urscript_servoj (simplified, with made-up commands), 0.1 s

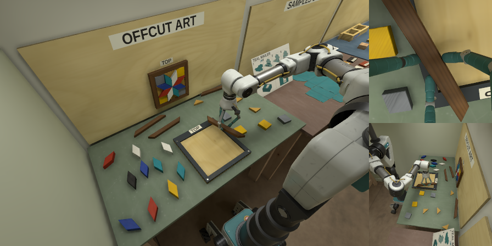R joints 81 40 -98 124 76 -83 36, 463 -85 72, 0 0 -100, 65 76 0, 33, tips 0 -22 198, 22 13 199, -19 10 199. Torso joints 433. Base. Camera -1 397 788, 61 -31 -73, -50 -87 -5
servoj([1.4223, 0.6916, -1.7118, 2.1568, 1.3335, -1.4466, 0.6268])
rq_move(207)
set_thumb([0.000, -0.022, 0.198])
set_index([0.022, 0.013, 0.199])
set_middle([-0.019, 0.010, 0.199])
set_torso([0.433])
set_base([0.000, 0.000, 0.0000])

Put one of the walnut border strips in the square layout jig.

servoj([1.3688, 0.7114, -1.7277, 2.2315, 1.2628, -1.4466, 0.9083])
rq_move(229)
set_thumb([0.000, -0.021, 0.198])
set_index([0.015, 0.009, 0.198])
set_middle([-0.016, 0.011, 0.198])
